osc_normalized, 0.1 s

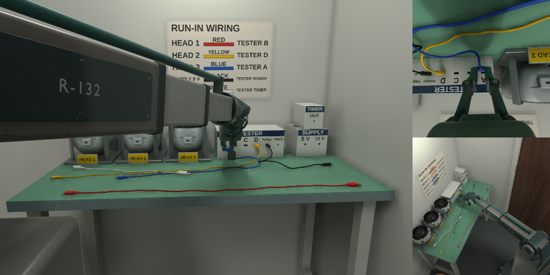R 877 -352 66, 75 -3 -66, 3 100 -1, 15. Base. Camera -69 -225 313, 97 -5 -22, -5 -100 -1

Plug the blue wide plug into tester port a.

[0.006, 0.004, -0.006, 0.000, 0.000, 0.000, 1.00, 0.000, 0.000, 0.000]
